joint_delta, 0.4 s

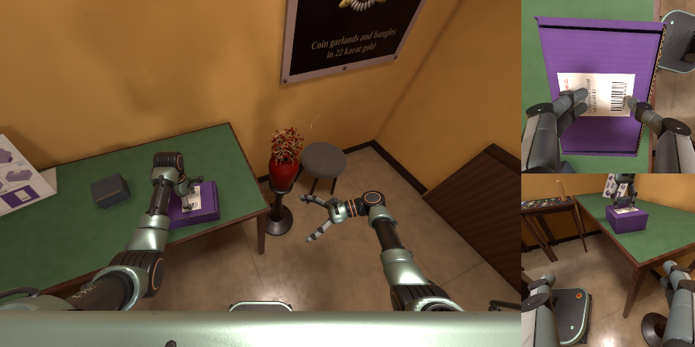R joints 9 18 68 82 -91 -14, 446 -168 121, 0 91 -42, 100 0 0, 126, tips 0 -83 141, 12 82 142, -12 82 142. L joints 21 7 76 6 -97 10, 532 290 104, 0 1 -100, -98 -20 0, 56, tips 0 36 145, 12 -36 147, -12 -37 147. Torso joints 883. Base. Head 0 53. Camera 128 0 816, 60 0 -80, 0 -100 0

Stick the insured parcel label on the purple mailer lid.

R502499497499500499500t500499500i500500500m500500500 L505498468496533497498t500499500i500501500m500502500 B500500500
